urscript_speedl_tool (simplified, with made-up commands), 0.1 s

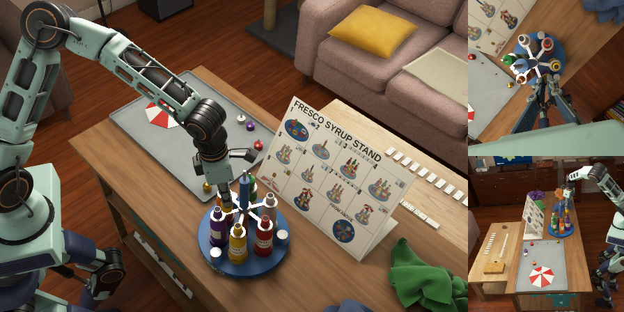R -26 925 656, 13 99 2, 17 0 -99, 7. Base. Camera 1184, -1 76 65, 100 1 0

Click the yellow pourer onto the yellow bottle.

speedl(in_tool([0.052, 0.096, 0.049, -0.01, 0.00, 0.19]), a=5)
rq_move(255)
set_base([0.000, 0.000, 0.00])
